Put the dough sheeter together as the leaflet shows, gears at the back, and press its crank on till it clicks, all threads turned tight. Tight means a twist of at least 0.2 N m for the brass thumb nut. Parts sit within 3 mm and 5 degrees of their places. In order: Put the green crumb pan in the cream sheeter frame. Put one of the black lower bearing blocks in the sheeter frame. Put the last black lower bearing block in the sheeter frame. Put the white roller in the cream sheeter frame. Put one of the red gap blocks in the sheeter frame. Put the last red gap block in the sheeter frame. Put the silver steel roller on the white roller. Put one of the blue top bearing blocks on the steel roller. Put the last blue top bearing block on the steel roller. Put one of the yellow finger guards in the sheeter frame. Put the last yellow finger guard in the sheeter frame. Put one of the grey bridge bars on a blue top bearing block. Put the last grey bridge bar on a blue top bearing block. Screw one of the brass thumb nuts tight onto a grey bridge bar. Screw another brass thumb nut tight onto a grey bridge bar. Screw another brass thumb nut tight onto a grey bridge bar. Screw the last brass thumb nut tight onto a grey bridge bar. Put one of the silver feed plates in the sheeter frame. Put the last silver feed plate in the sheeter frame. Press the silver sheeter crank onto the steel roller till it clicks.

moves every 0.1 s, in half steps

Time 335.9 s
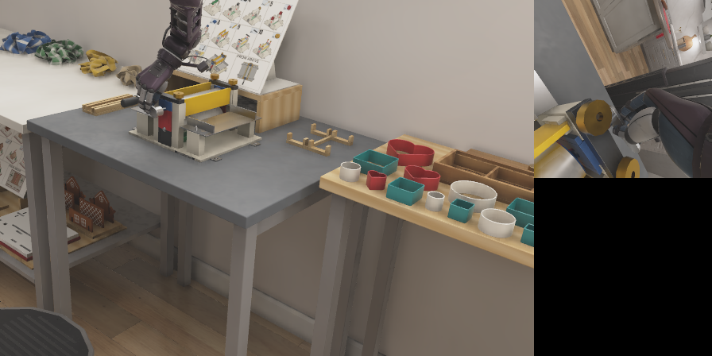C524 R438619625474593526453511413001t514535604i521550607m506547606r491536547l482535543e457532587

R510500512504492495500
R511502515507484494500t498512495i496484494
R511502515506486496500
R512500513503494497500
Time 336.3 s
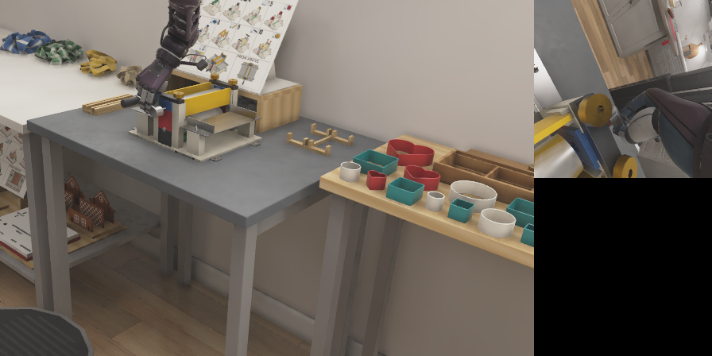C524 R438620625473593526460514409001t514535604i519551607m506547606r491536547l482535543e457532588

hold
Rt498511495i499484494
hold
R508502512501502498500
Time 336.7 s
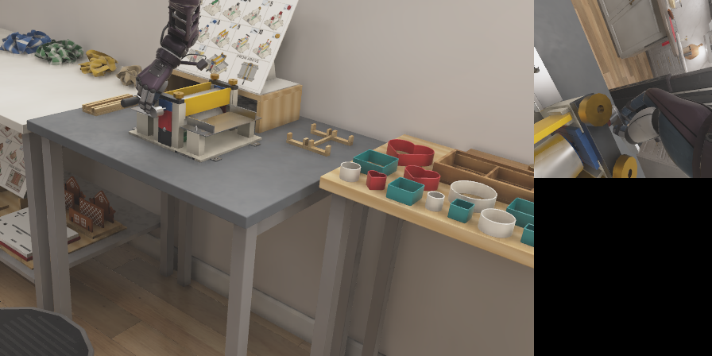C524 R438619625473593526460514409001t514536604i520551607m506547606r491536547l482535543e457532588

R505502508497506501500t497510496
R503500503497510503500
R500500500494512504500
R497500497493510506500i497482492
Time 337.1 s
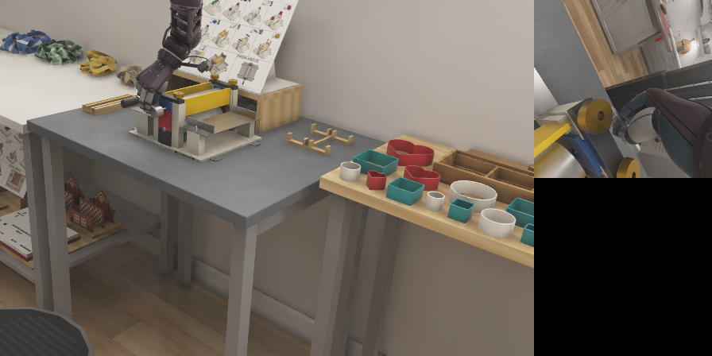C524 R438620625472593524454509412001t513534604i520549606m506546606r491536547l482535543e457533587

R494500493493510506500t498513495i497484493
R491500490493510506500
R489498489492510505500t498516493i497488495m499493496
R487498489492510505500
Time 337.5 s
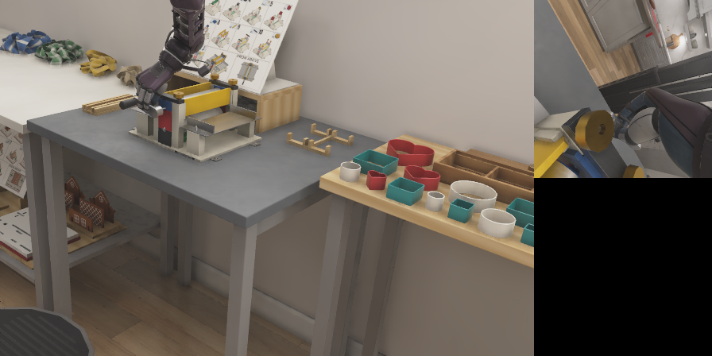C524 R437620623470593521447502415001t512531605i518544605m506544605r491536547l482535543e457534587

R485498488493510506500t500517493i499491496
R484498485493510506500t500518493i500493497
R483498483492510505500i500495498m499496498
R481498482491510507500t501521493
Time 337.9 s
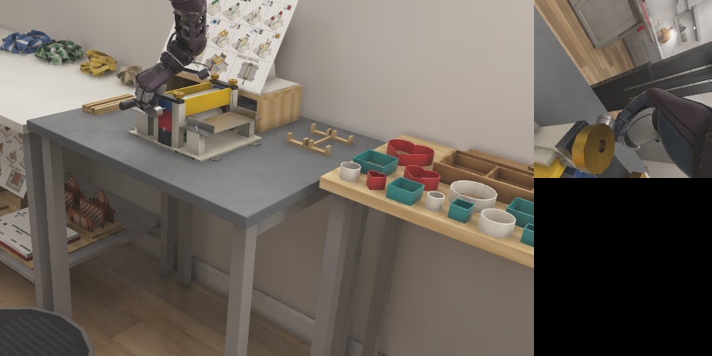C524 R436620622469593520441497419002t511526605i519540603m506541603r491536547l482535543e457534585

R479500481491508507500t501523492m499499499
R479500481493506506500
Rt503527490m499497498
hold
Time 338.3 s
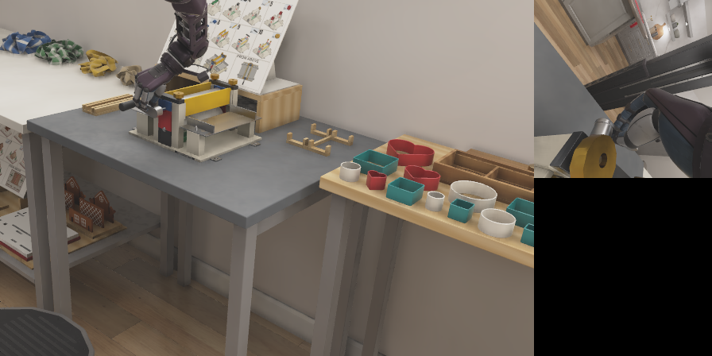C524 R435620621467593519437493423004t512522606i518538602m504539602r491536547l482535543e457535584

R484502485m500497499
hold
R486500486497498503500
R484500485490498509500e494506517
R484500485486496514500e488508532
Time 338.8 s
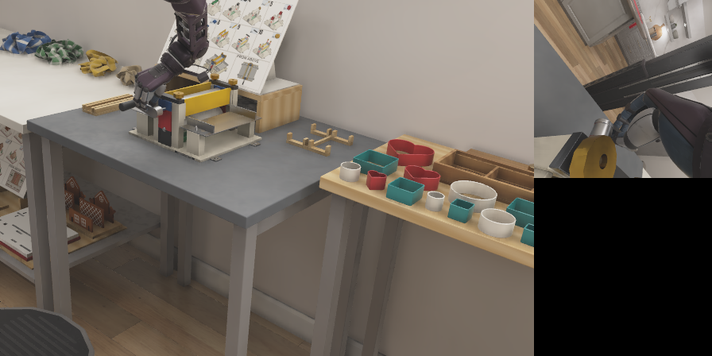C524 R435619621465592517437490423005t512520606i518538602m505537601r491536547l482535543e457535585

R482498486483494517500e483504545
R482498486483494517500e478492562
Re483492549
hold
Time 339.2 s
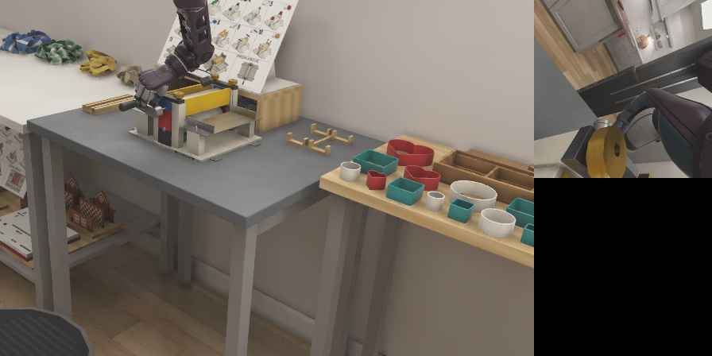C524 R435619621457590509440479423006t512519606i518538602m505537601r491536547l482535543e454533595

hold
hold
R482502485500500506500
R482500486503502510500
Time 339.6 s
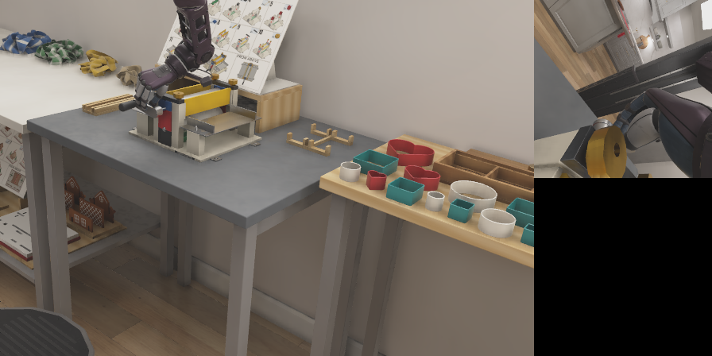C524 R435619621456589510440479423006t513519606i518538602m505537601r491536547l482535543e454533595

R484500485508502514500e500510494
R483500487509502514500t502532490e500508496
R483498489508504514500e499506504
R483498489507504516500e495504509
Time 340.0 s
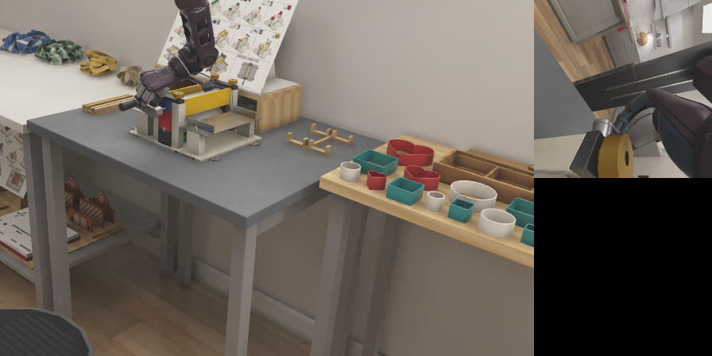C524 R435619621450585517439480424006t514519606i518538602m505537601r491536547l482535543e454533594

R484500492504502512500e491504518
R487500495502500507500e489500524
R488498498501498503500e490498520
R490496498502496501500
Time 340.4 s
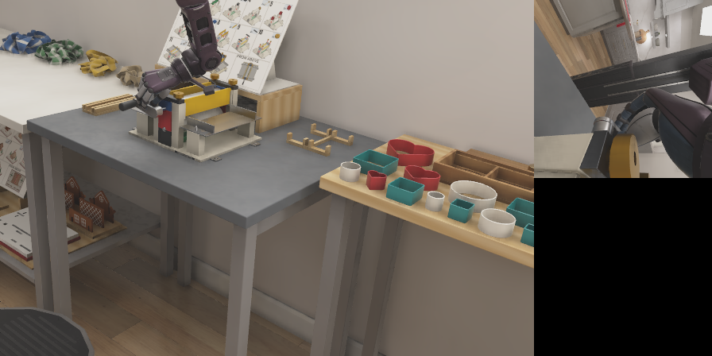C524 R435619622447582521438479424004t515522606i518538602m505539602r491536547l482535543e453532598

R492496499502494501500t500528491m500497498
R496498500503496499500m500495497
R497498503t499525491i500498499
R498498506501500498500t499524492m498493496
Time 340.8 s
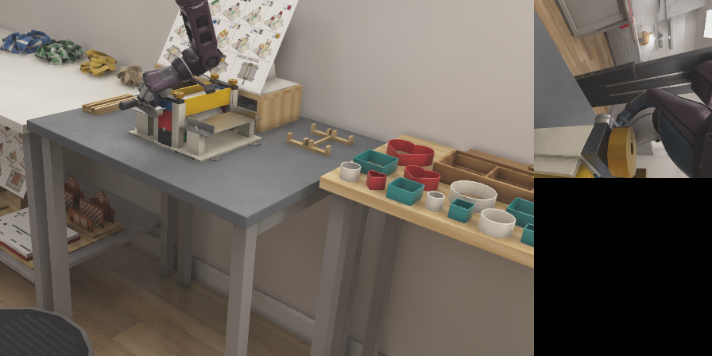C524 R436618623447582522440482422002t515526606i518540603m507541603r491536547l482535543e452532599

R500500504501500498500t499522492i499496498
hold
hold
R497498501
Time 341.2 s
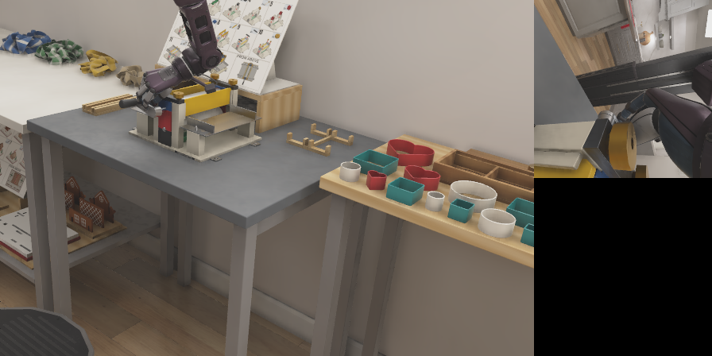C524 R436619623448582522440482422001t514527605i519541603m502541603r491536547l482535543e452533599

hold
hold
R499498502501502496500t499520493i499494497m502491495e507498488
R501498503503506493500e512492479
R502498501503506493500
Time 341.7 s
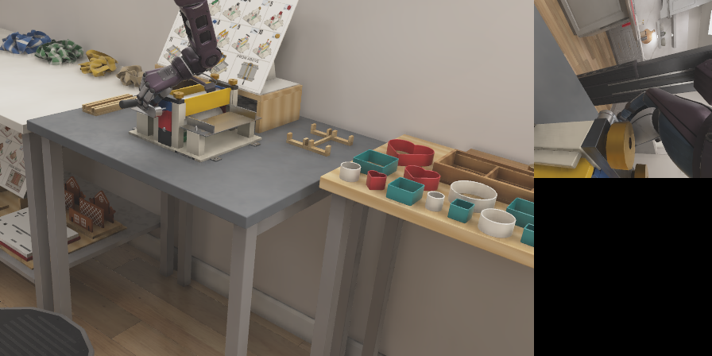C524 R436619624450583524438485423001t515528605i519541604m506541603r491536547l482535543e453532597

R502498501502504494500m498492495
R502498501
R502498501501502498500
hold
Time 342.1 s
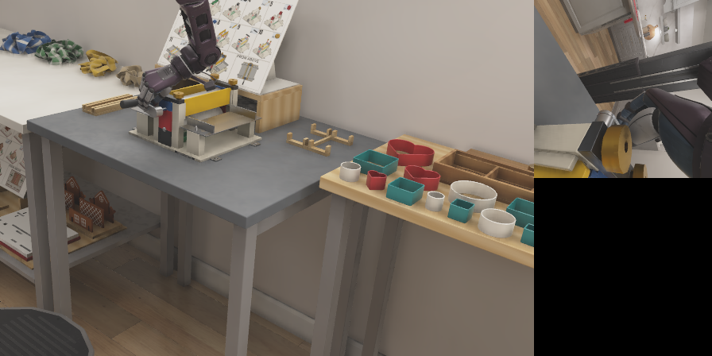C524 R436619624453584525436487424001t515528605i519542604m507542603r491536547l482535543e454531596

hold
R499498497e504502489
R496498494498500499500t499519494i498492497m497491495e506504485
R494498489497500501500e506504485
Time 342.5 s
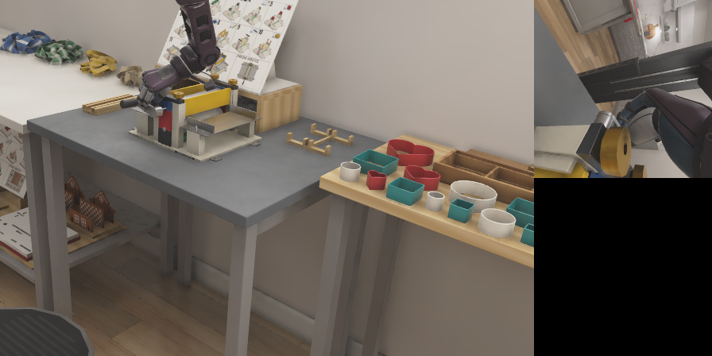C524 R436619623453585525436487424001t515527606i519541603m507541603r491536547l482535543e455531594

R492500488497500501500e504504484
R490500488497502501500
R490498488497502501500
R489498489t501521493i499495497m497491494e505504487
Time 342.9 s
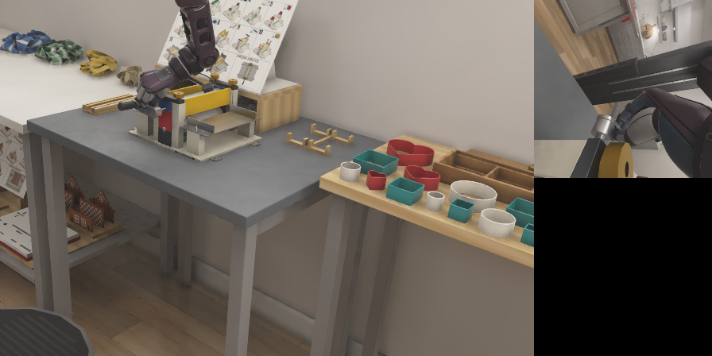C524 R435619621452585524435485425001t514526606i518539603m507541603r491536547l482535543e456532592

R491498490497500501500e503506486
R493498491
R492498493497500501500
R493498495499500502500
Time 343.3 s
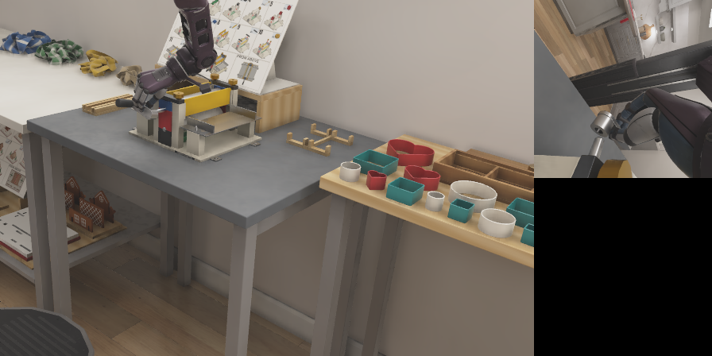C524 R434619619452585523435483426001t515526606i518540603m506540602r491536547l482535543e456532590

hold
hold
hold
R494500498504498491500e507492488
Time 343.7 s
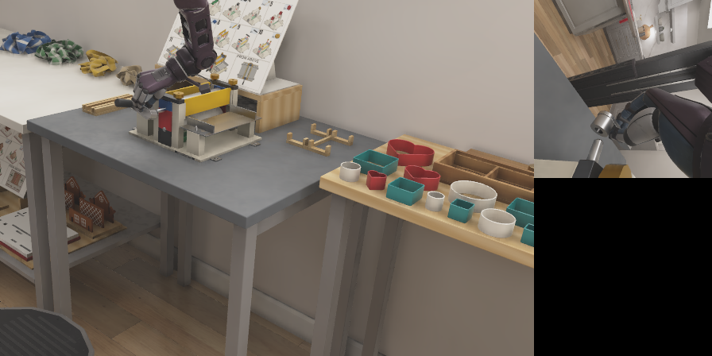C524 R433619619452584523436484425001t515526606i518540603m506540602r491536547l482535543e456533590

R492502499509496482500e512484475
R492502499511494476500e513480471
R493500497512494475500e513482473
R492500499512494475500e511484472
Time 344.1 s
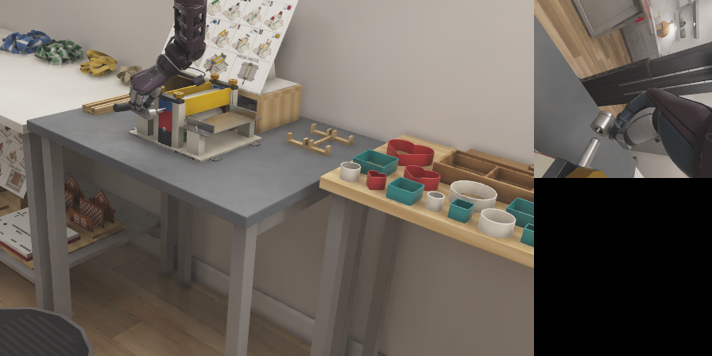C524 R433620619465589528437501422001t515526606i518540603m506540602r491536547l482535543e459529585

R492500499510494478500e508490479
R494498500507496488500e505494487
hold
hold
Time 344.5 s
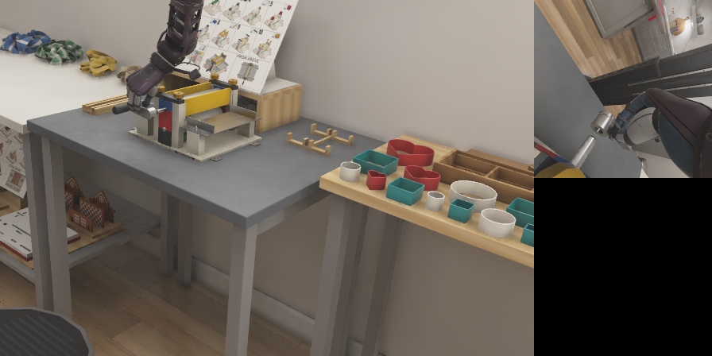C524 R432620619472591532439509421001t515526606i518540603m506540602r491536547l482535543e460528582

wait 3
R496500499498500499500
hold
R498500499
hold
Rt500520493i499493496
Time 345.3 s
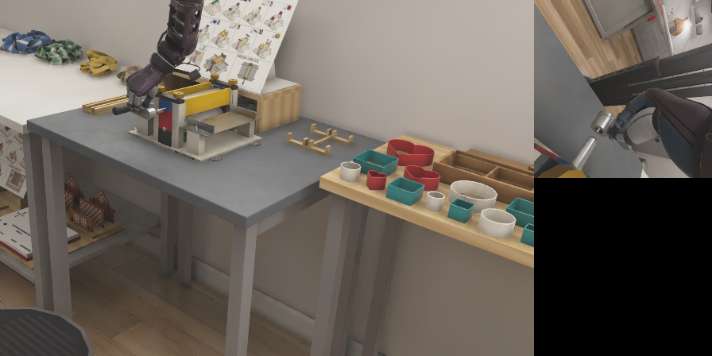C524 R432620619472591531439508421001t515526606i518540603m506540602r491536547l482535543e460528582

hold
R497498501
R498498506501500498500
R498498510i497495497m498491494e499506497
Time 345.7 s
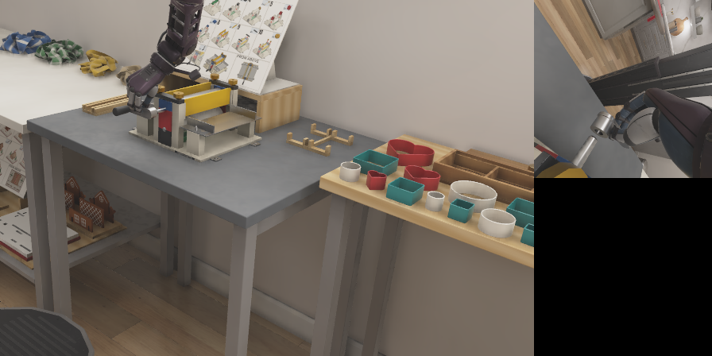C524 R432620619472591531439508421001t515526606i520539602m506540602r491536547l482535543e460528582

R500498511501498498500e499508497
R503498510e499508497
R505498508t500520493i498493496m499493495
R506498507
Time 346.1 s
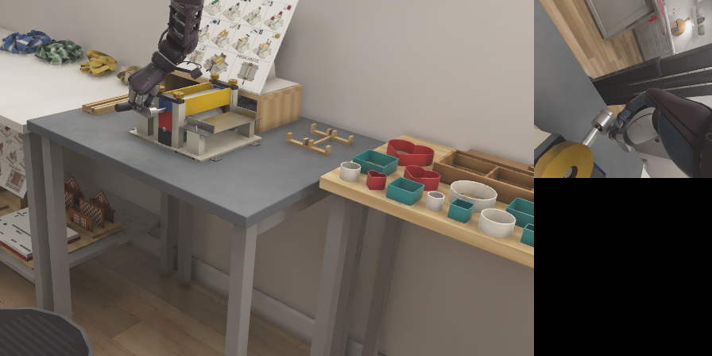C524 R433620621473591531440509420000t516527606i519540603m505539602r491536547l482535543e459530582

R504498506501498498500
R504500506503496497500
R505500508
R505498508503500497500
